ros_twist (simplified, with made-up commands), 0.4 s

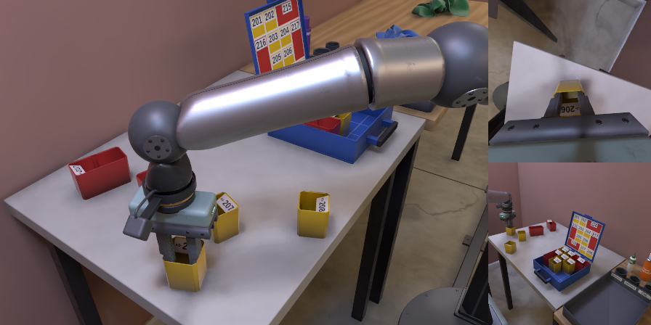R 596 -444 56, 0 0 -100, 41 -91 0, 29. Camera 891 -95 540, -65 -50 -57, -59 81 -3

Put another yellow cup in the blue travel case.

twist: {linear: {x: -0.101, y: 0.002, z: 0.164}, angular: {x: 0.00, y: 0.00, z: 0.20}}
gripper: {position: 0.032}
